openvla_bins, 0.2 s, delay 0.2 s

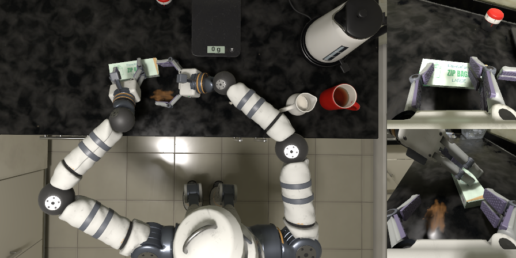R -117 -151 912, -90 -6 42, 8 -100 2, 120. L -216 -199 907, -8 -76 65, 98 -20 -10, 75. Camera 959, 2 -1 -100

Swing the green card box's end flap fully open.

124 133 130 128 128 128 255 128 128 128 128 128 128 159
